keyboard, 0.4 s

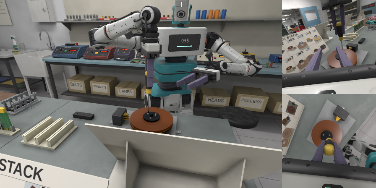R 33 235 638, -1 100 -2, -16 2 99, 29. L 191 254 656, -82 16 -55, -54 10 83, 52. Base. Camera 463, 0 41 91, 100 1 0

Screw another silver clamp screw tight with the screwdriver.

R> a1 s2 e52 x9
